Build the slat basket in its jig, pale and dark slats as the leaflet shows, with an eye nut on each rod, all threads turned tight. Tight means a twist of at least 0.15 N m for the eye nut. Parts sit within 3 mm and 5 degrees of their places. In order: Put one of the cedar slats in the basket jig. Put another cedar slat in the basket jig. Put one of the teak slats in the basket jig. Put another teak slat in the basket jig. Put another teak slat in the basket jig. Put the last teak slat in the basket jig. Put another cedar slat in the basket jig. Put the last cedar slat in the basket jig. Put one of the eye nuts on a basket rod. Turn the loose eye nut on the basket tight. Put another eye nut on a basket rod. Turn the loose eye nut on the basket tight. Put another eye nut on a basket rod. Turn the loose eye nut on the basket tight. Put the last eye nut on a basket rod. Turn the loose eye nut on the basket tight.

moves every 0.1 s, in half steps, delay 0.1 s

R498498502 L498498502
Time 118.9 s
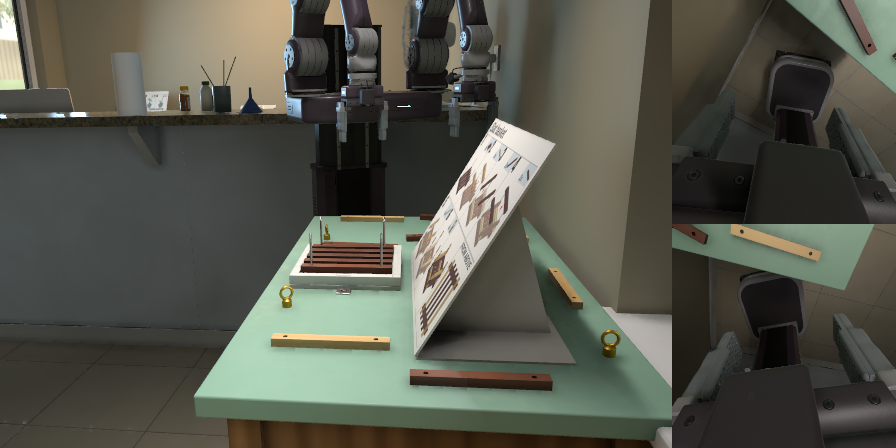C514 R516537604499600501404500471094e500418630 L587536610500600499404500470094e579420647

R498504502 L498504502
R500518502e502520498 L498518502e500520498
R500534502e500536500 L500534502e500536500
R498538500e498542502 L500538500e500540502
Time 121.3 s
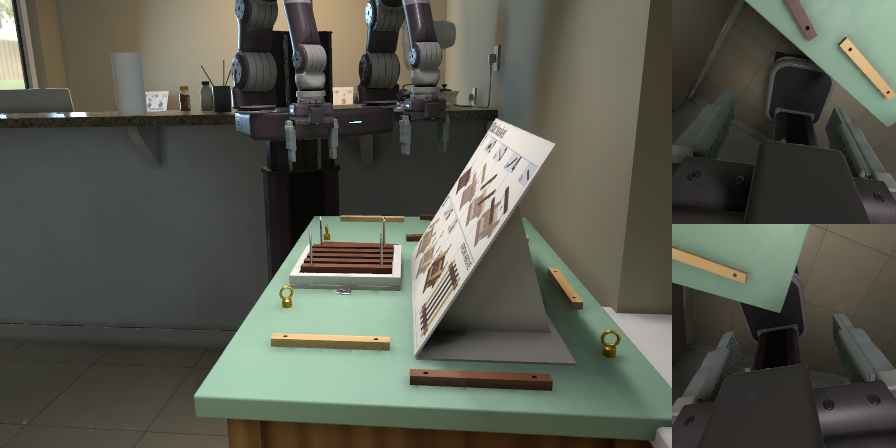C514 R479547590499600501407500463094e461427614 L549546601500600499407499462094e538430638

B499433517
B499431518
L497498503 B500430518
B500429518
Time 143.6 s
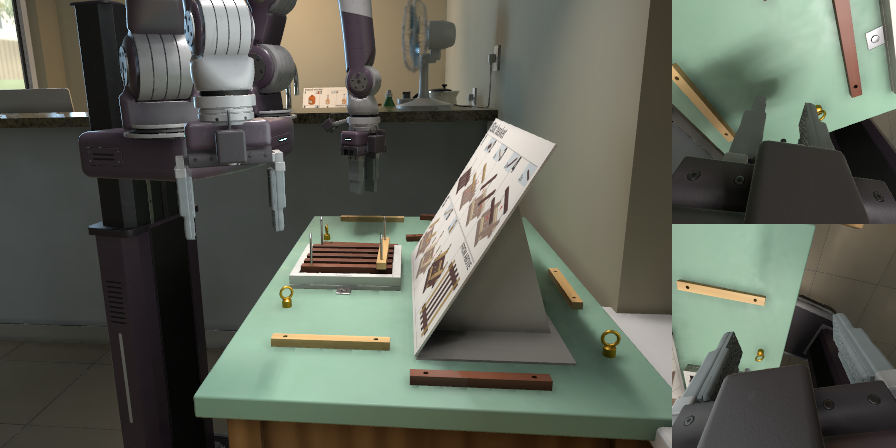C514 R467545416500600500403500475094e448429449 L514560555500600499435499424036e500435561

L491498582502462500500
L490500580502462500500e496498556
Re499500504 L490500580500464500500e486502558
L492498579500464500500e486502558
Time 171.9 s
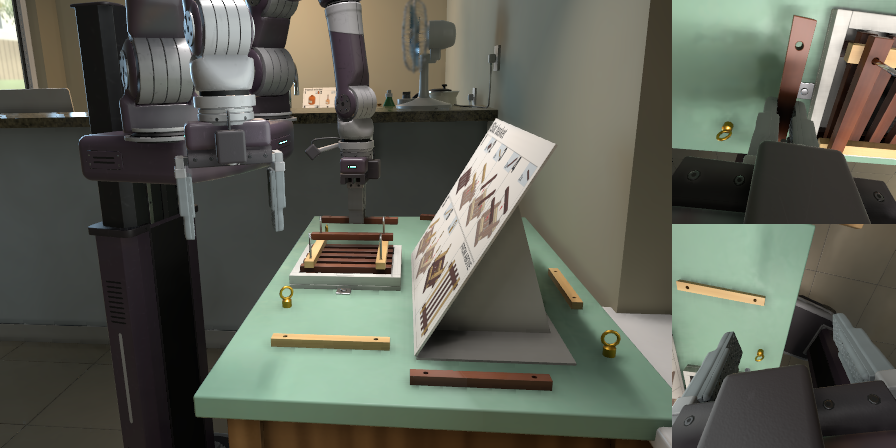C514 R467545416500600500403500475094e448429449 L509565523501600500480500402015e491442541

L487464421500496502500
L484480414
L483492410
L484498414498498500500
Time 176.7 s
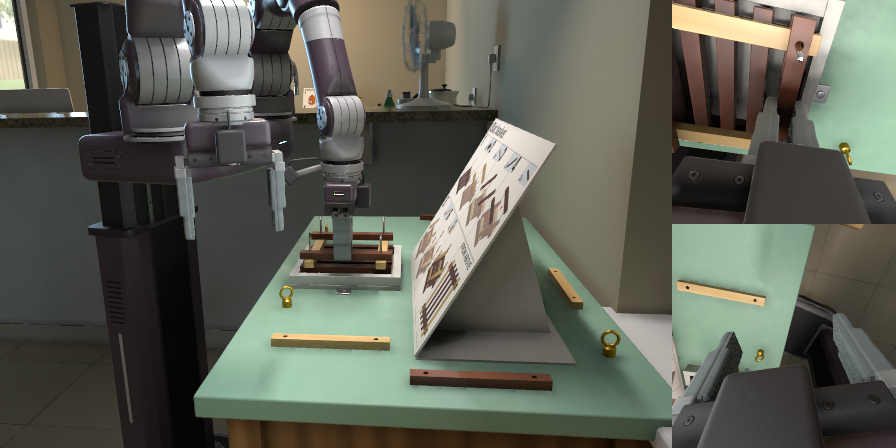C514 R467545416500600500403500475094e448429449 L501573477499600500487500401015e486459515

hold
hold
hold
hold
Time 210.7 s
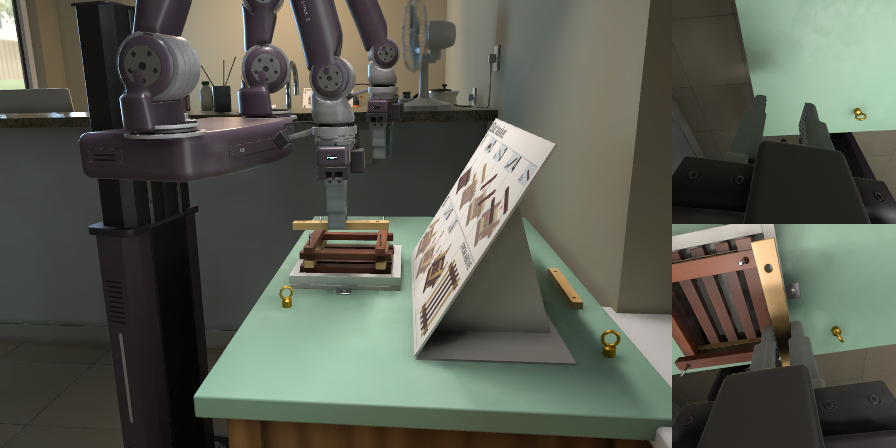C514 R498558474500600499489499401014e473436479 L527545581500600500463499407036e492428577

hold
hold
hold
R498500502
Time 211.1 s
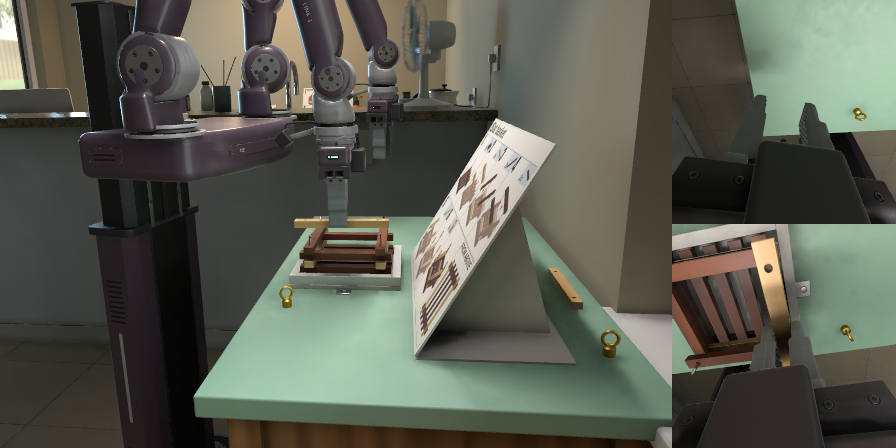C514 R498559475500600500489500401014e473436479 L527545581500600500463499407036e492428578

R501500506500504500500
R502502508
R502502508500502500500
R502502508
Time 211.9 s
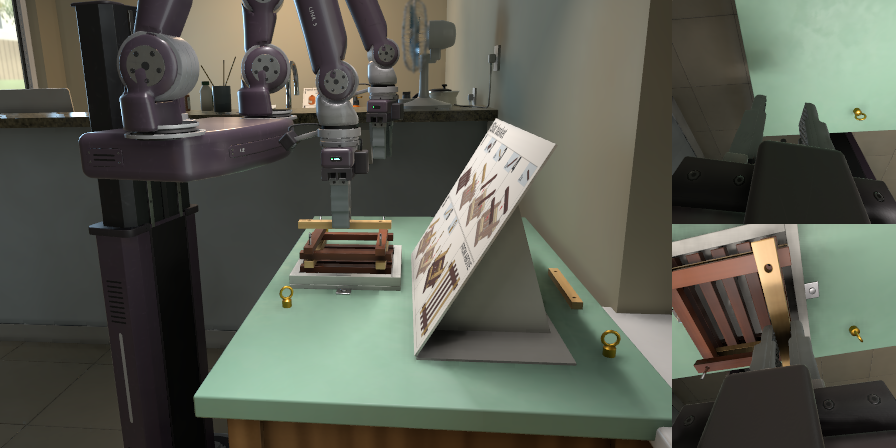C514 R499560479500600500487500401014e475438481 L527545581500600500463499407036e492428578

R498510498
R498510498
R498510500
R498510500
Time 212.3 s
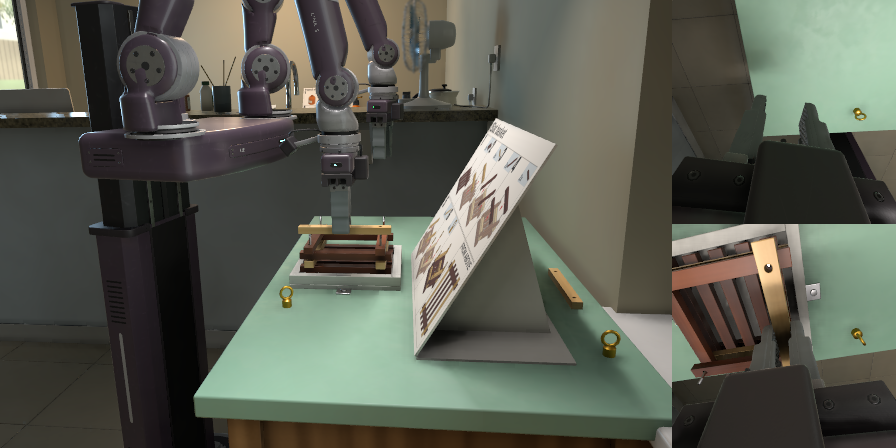C514 R499563478500600500487500401014e477440481 L527545581500600500463499407036e492428578

R498508500
R498508498
R498510498
R498510500
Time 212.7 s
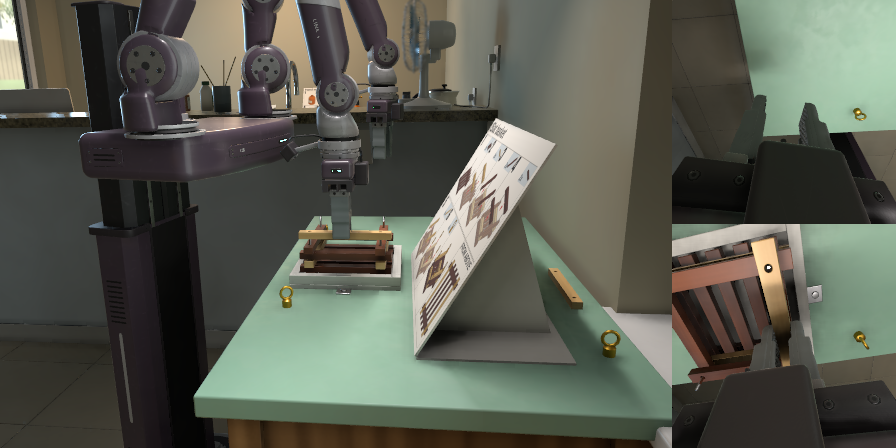C514 R499565478500600500487500401014e478442480 L527545581500600500463499407036e492428578

R498510500
R498510500
R498510498
R498506498
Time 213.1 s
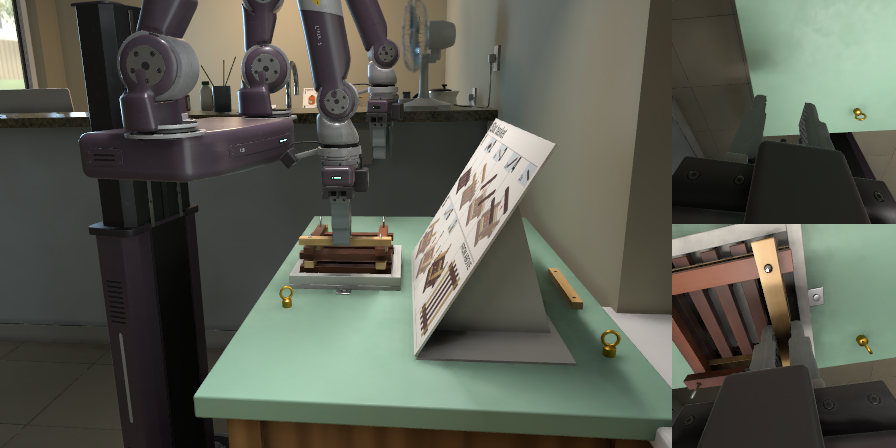C514 R500567479500600500487500401014e480443480 L527545581500600500463499407036e492428578

R498498498
hold
hold
hold
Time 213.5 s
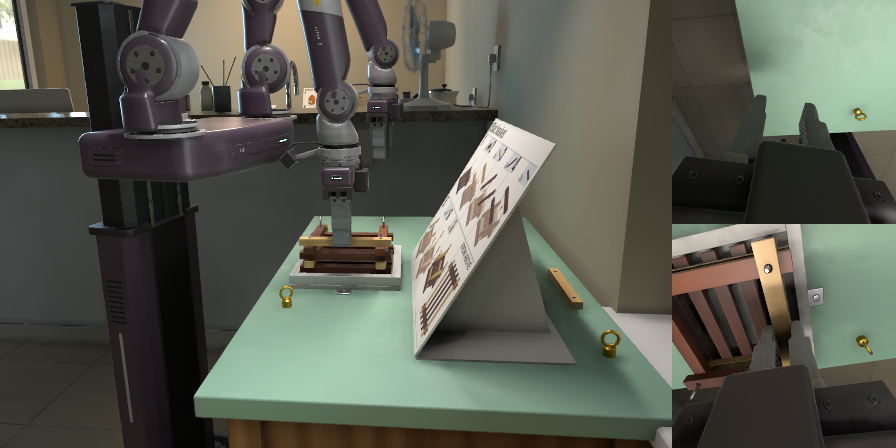C514 R499567478500600500487500401014e480443480 L528545581499600500463499407036e492428578

hold
hold
R498498500500500500521
hold
hold
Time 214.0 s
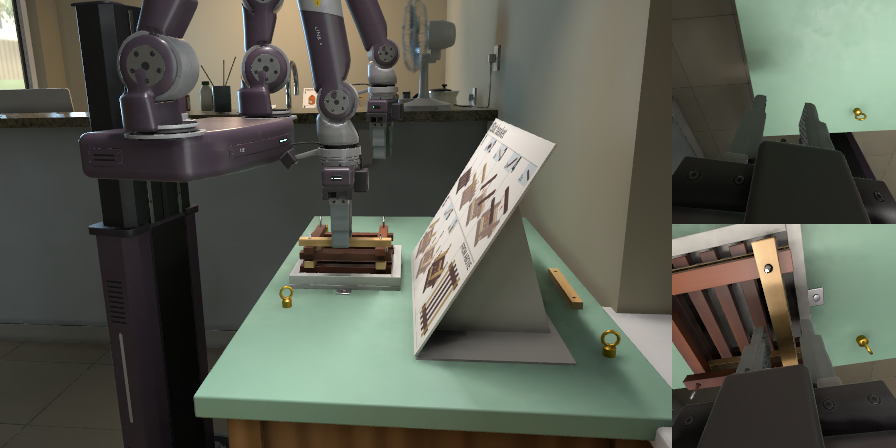C514 R499567478500600500487500401035e480443480 L527545581499600500463499407036e492428578

hold
R498484498
R498456498
R491436488500498500500
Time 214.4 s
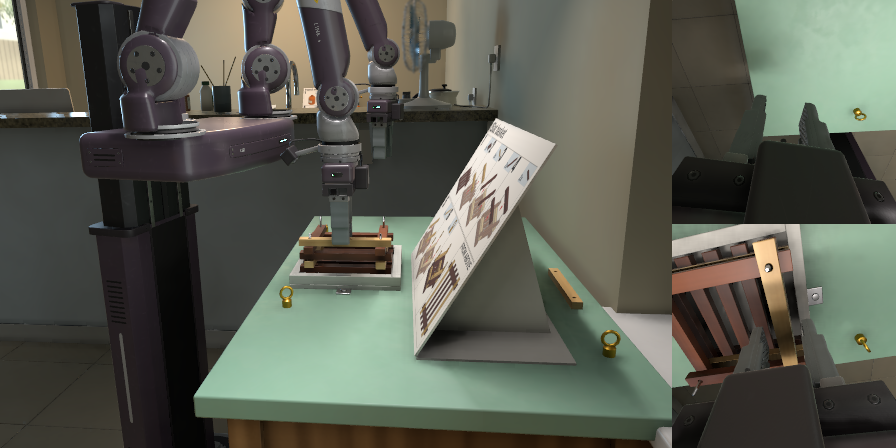C514 R500563478500600500487500401035e476440481 L528545581499600500463499407036e492428578

R483426467500492500500
R475432442500486500500
R467454421500480502500
R462476410498478502500
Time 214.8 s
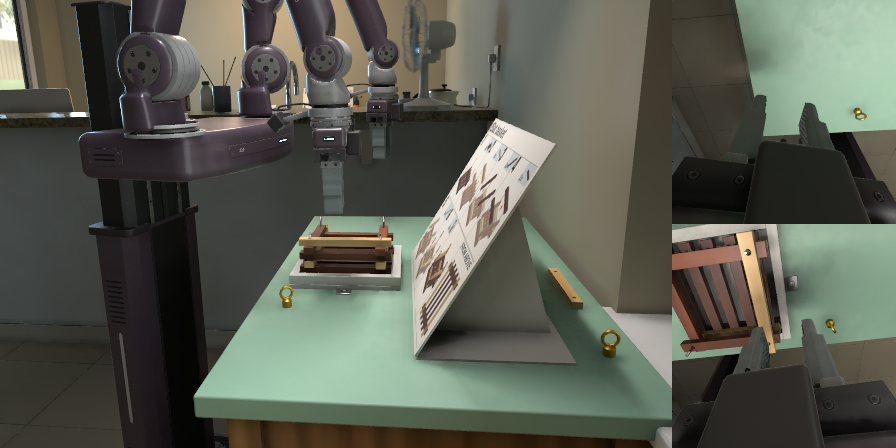C514 R495549467501600501497501400035e464430475 L527545582499600499463499407036e492428578

R462490406498478500500
R462496406498476500500
R459498404497476503500
R459500404497478503500
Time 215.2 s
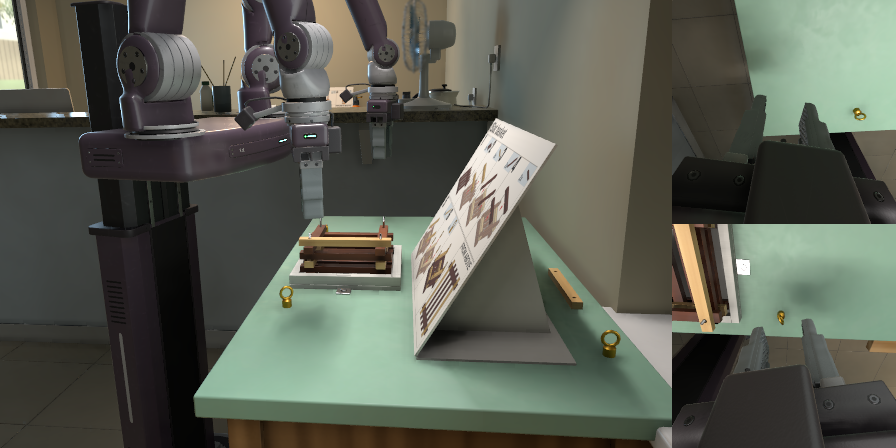C514 R486548447501600501515501401035e459429464 L527545581499600499463499407036e492428578

R459500404496478501500
R459498404496476501500
R460498406497476503500
R460500406498478502500
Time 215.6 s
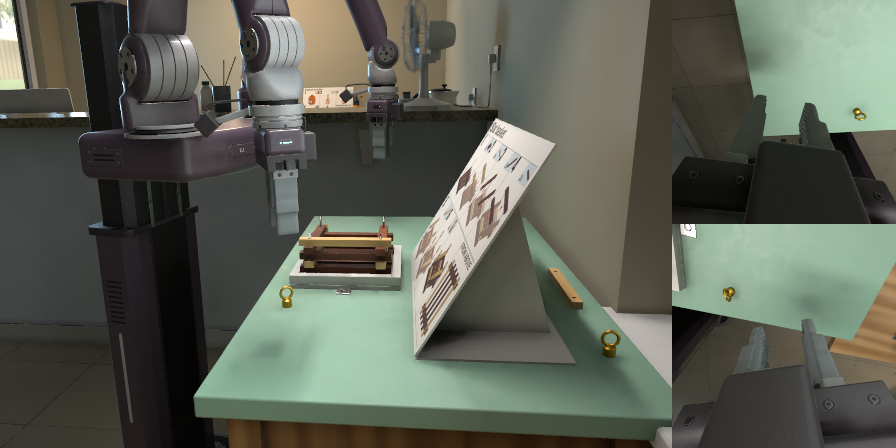C514 R479548429501600501530501405035e455431456 L527545581500600499463499407036e492428578

R461500404498478500500
R459498404496476501500
R460498406496476501500
R460498410496478501500
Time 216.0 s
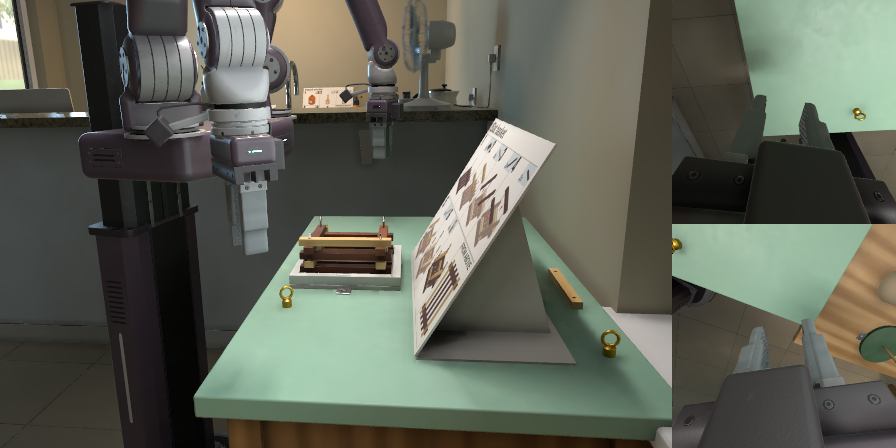C514 R469548406501600501548501412035e450435442 L527545581500600500463499407036e492428578

R463498414497480503500
R467500423498482502500
R472500434498484500500
R477498450498486500500
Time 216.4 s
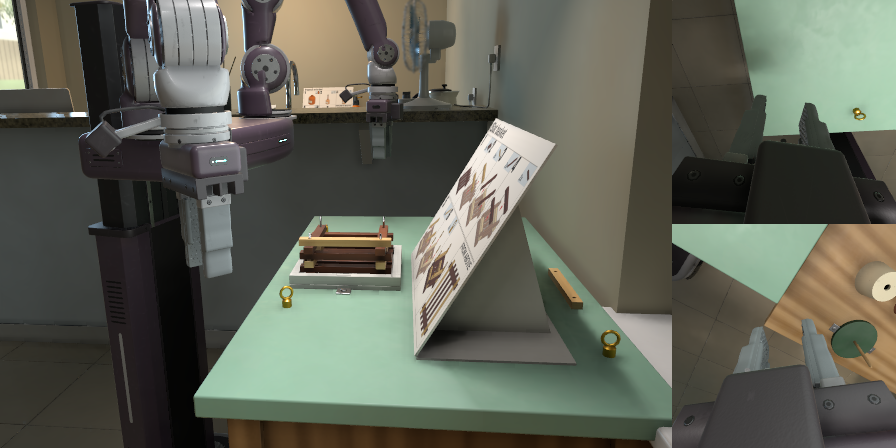C514 R463548390500600501559501419035e447439435 L527545581500600500463499407036e492428578

R482498463498490500500
R489498478498494500500
R496498491
hold
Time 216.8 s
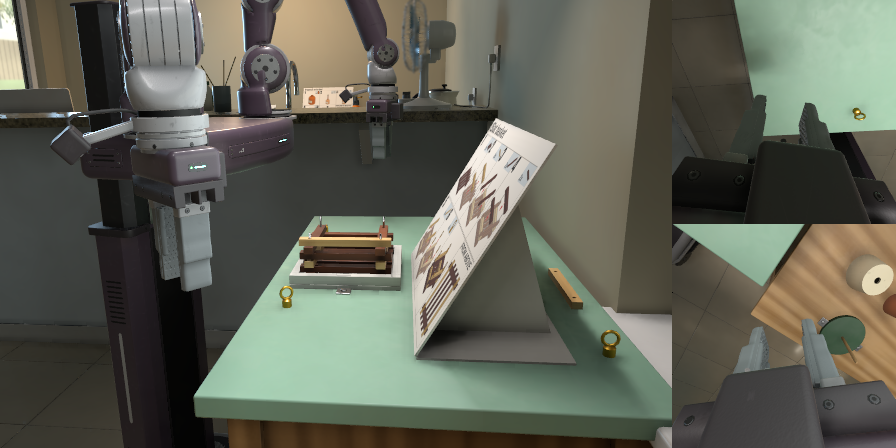C514 R460548383500600501564500423035e445443430 L527545581500600500463500407036e492428578

R498498502
hold
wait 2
R501498504
hold
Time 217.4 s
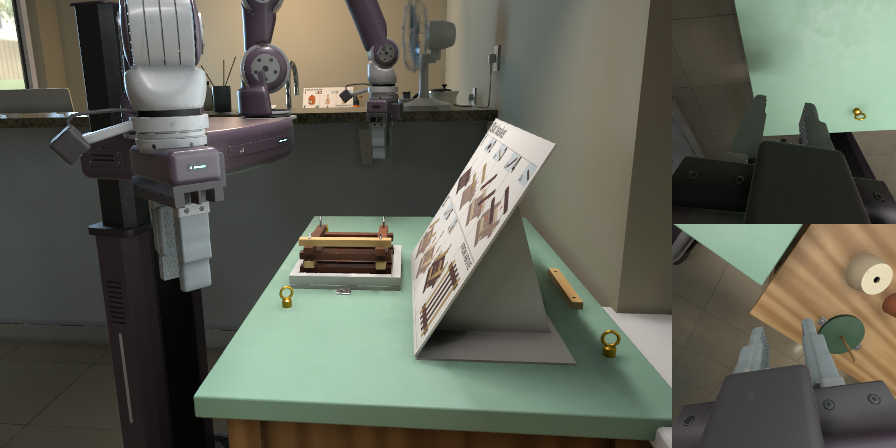C514 R460548383500600500564500423035e445443430 L527545581500600500463500407036e492428578

hold
hold
B500498503
B502494511
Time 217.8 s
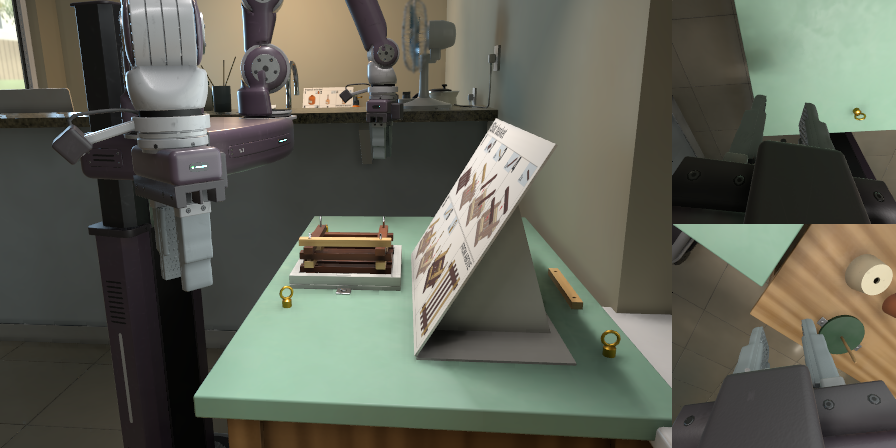C514 R461548383500600500564500423035e445443430 L527545581500600500464499407036e492428577

R498498500 B504487522
B506480533
B508474544
B510469554
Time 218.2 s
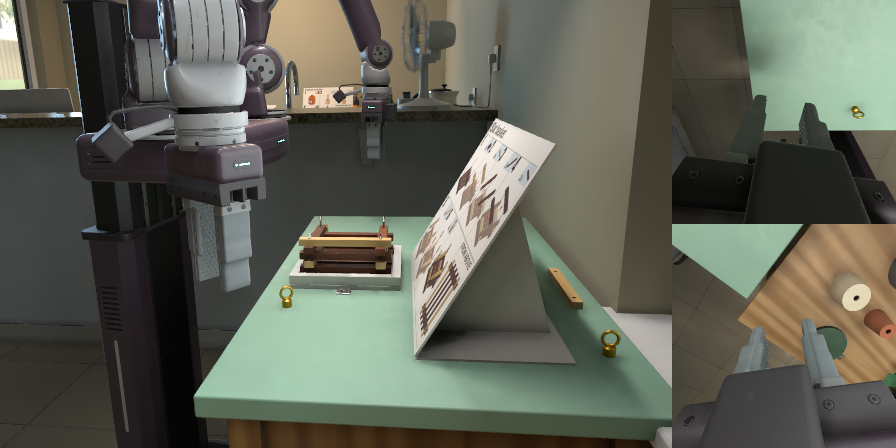C514 R475548378500600500571500430035e455443424 L522545582500600499473499404036e487428575

B512465562
B514461568
B514458572
B515457574
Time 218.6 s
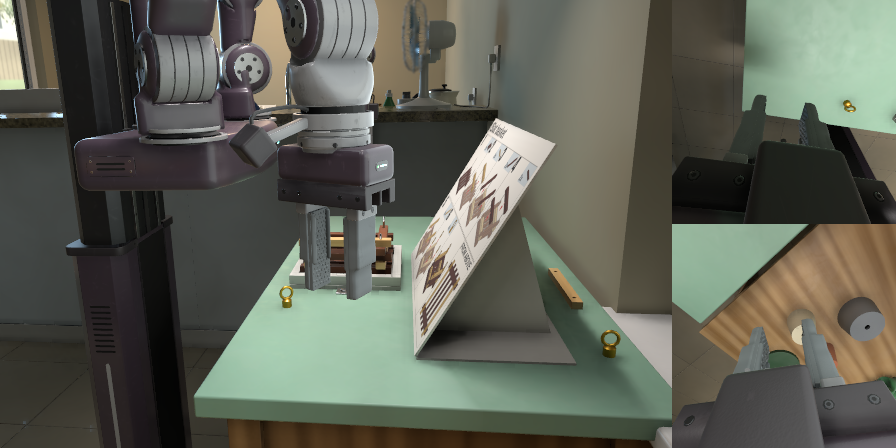C514 R502548373500600500583500444035e472443416 L512545582500600499490499400036e481428570

B515457575
B515458574
B514459571
B513461567
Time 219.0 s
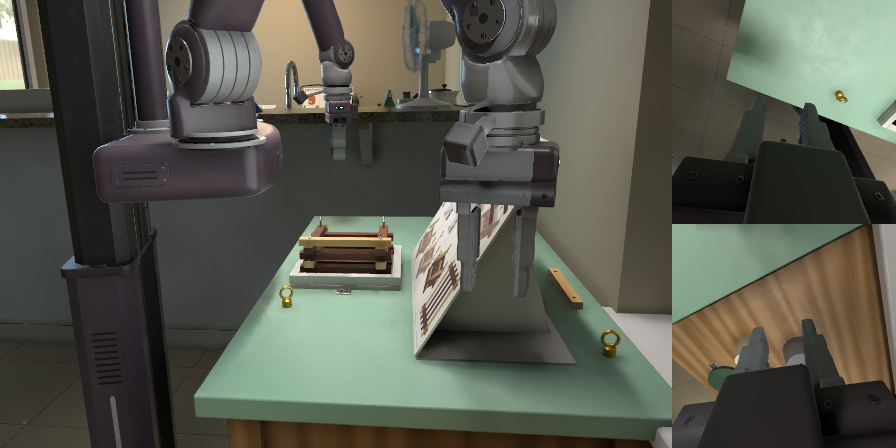C514 R542548374500600500594500467035e505443407 L498544578500600500516500401036e470428558

B512465560
B510471552
B508476543
B506482532
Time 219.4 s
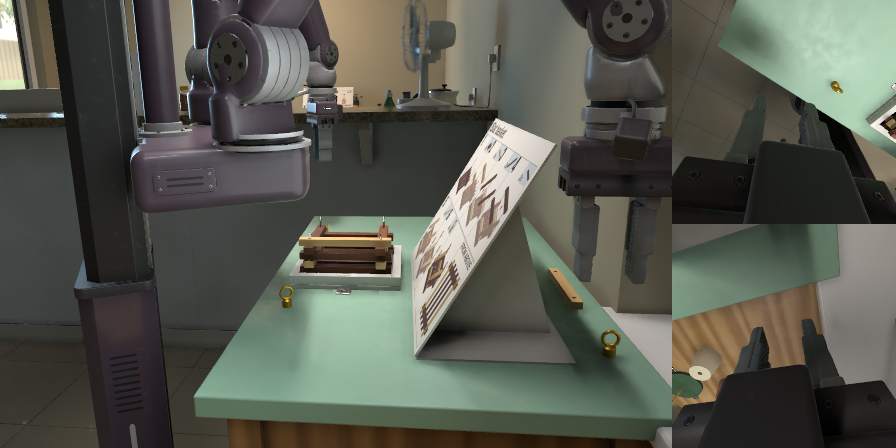C514 R567548380500600500598500483035e525443407 L491544575500600500532500405036e466428550

B504488520
B501495508
hold
hold
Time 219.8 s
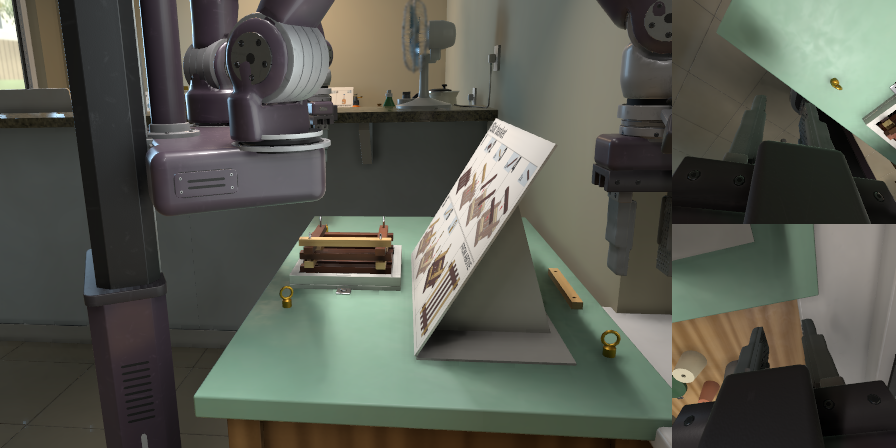C514 R572548382500600500599500486035e529442407 L489545574500600500535500406036e465428548

hold
hold
hold
hold
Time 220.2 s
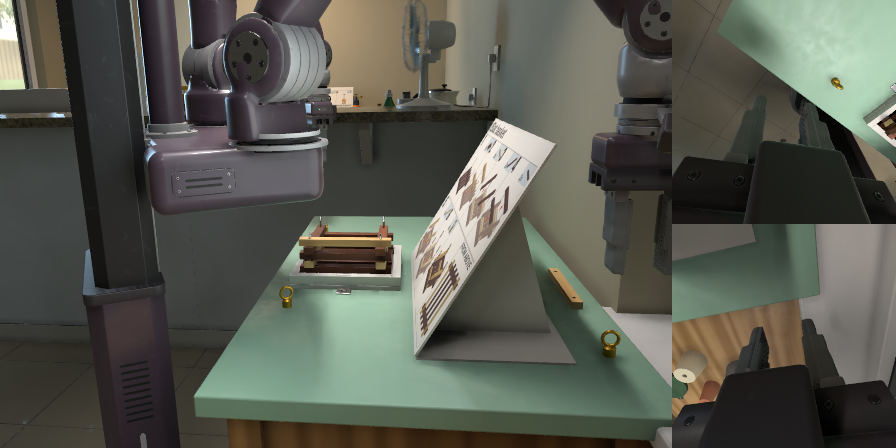C514 R572548382500600500599500486035e529443407 L489545574500600499535500406036e465428548

hold
R502502530500500500505
R507508564
R512512585
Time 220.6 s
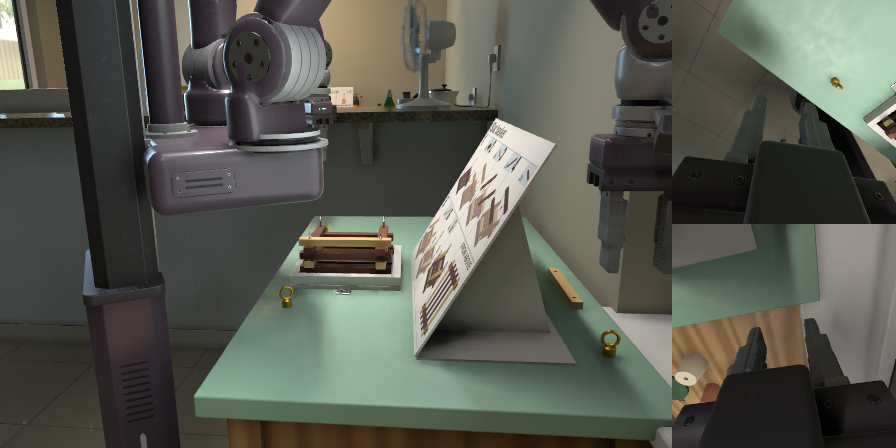C514 R573549389500600500599500486040e530442411 L488544574500600500535500406036e465428548

R515516599
R516516603
R516516603
R516516603
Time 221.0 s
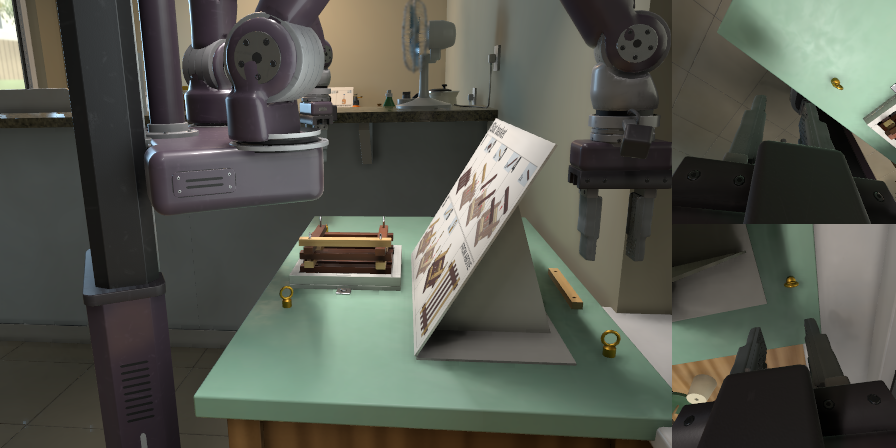C514 R577553411499600499599500486040e534443422 L489545574500600500535500406036e465428548

R514516603
R516514603
R516514603
R515516599
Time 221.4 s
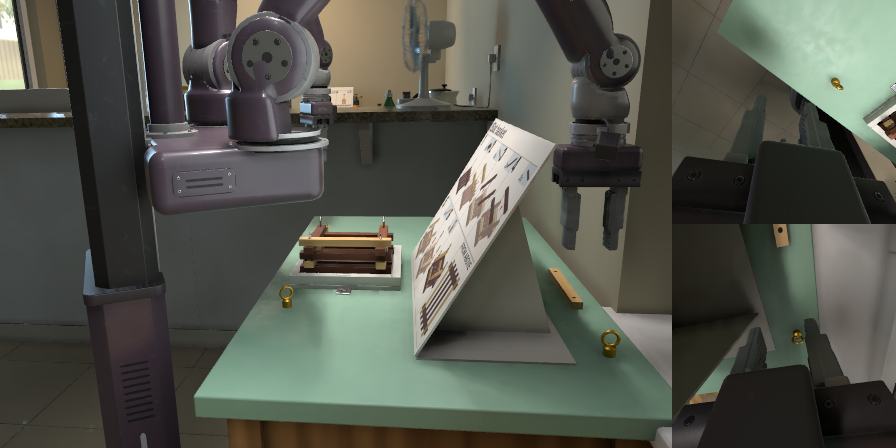C514 R581556431499600499599500486040e537445432 L489545574500600500535500406036e465428548

R514514593
R511512581
R510510567
R507508550
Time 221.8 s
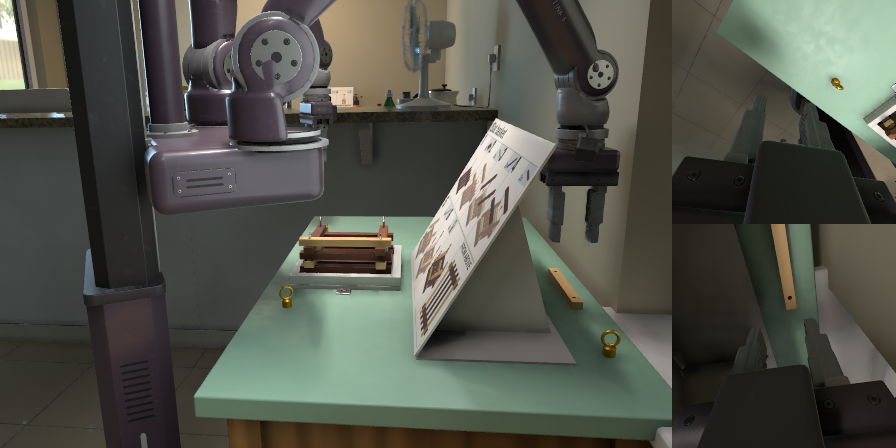C514 R585560452499600499599500486040e541449445 L489545574500600499535500406036e465428548

R506504536
R502500518
hold
R498500498502500500500
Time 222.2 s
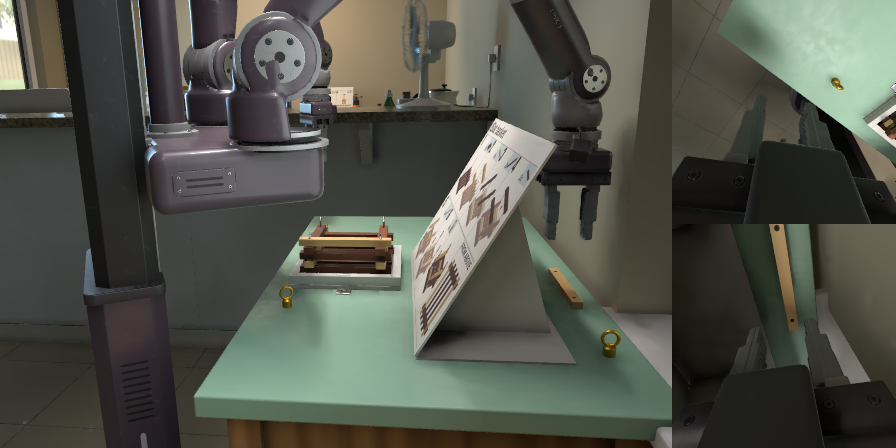C514 R585561456500600499599500486040e541451448 L489545574500600499535499406036e465428548

hold
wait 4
R500498498
hold
hold
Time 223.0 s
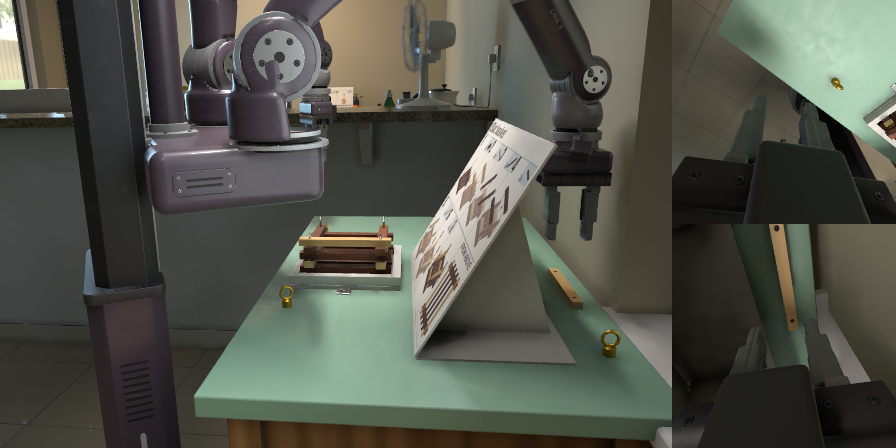C514 R586561456500600500599500486040e541451448 L489545574500600499535499406036e465428548

hold
R500522508500500500495
R501548516
R502560520
R502560520502502498500
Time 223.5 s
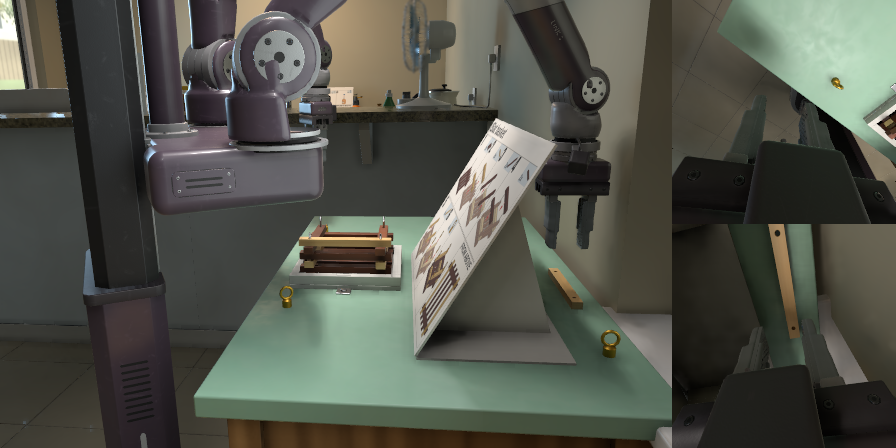C514 R586568459499600500599501486035e545458450 L488545574500600499535499406036e465428548

R501558516
R501554512
R499544506
R498532502
